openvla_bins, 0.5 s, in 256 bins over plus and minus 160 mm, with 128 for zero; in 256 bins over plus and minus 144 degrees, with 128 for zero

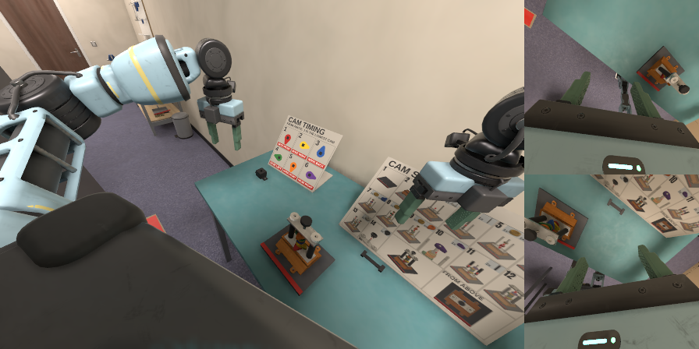R 327 88 345, -1 77 64, 99 9 -10, 86. L -106 -95 516, 0 76 65, 89 29 -35, 70. Base. Camera 596, 0 -76 -65

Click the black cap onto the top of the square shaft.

223 140 88 128 128 128 251 128 128 128 128 128 128 162 128 128 128
